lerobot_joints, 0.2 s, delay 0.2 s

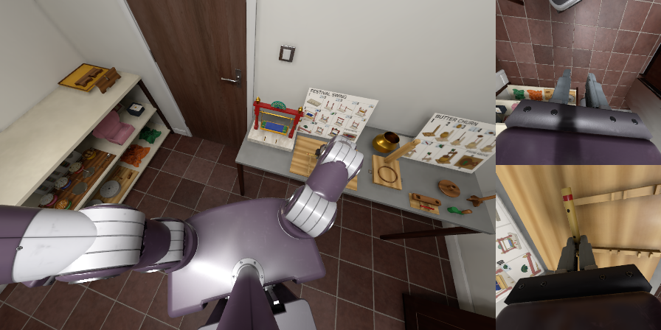R joints 49 80 36 30 24 16 -132, 431 -575 59, 30 -17 -94, -82 46 -34, 11. L joints 85 2 20 125 0 33 -30, 82 464 413, 0 1 -100, -82 57 1, 30. Torso joints 965. Base. Camera 3 -15 981, 45 -10 -89, -21 -98 0
{"right_j1.pos": 48.8, "right_j2.pos": 79.6, "right_j3.pos": 36.4, "right_j4.pos": 30.4, "right_j5.pos": 24.3, "right_j6.pos": 16.0, "right_j7.pos": -131.8, "right_grip.pos": 11, "left_j1.pos": 85.4, "left_j2.pos": 2.1, "left_j3.pos": 19.6, "left_j4.pos": 124.6, "left_j5.pos": -0.2, "left_j6.pos": 33.3, "left_j7.pos": -30.0, "left_grip.pos": 32, "t1.pos": 964.9, "forward.pos": 0.0, "left.pos": 0.0, "turn_left.pos": 0.0}

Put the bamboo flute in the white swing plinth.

{"right_j1.pos": 38.6, "right_j2.pos": 71.9, "right_j3.pos": 37.3, "right_j4.pos": 41.4, "right_j5.pos": 18.2, "right_j6.pos": 10.6, "right_j7.pos": -116.7, "right_grip.pos": 0, "left_j1.pos": 85.4, "left_j2.pos": 2.1, "left_j3.pos": 19.5, "left_j4.pos": 124.6, "left_j5.pos": -0.1, "left_j6.pos": 33.4, "left_j7.pos": -30.1, "left_grip.pos": 32, "t1.pos": 964.8, "forward.pos": 0.0, "left.pos": 0.0, "turn_left.pos": 0.0}
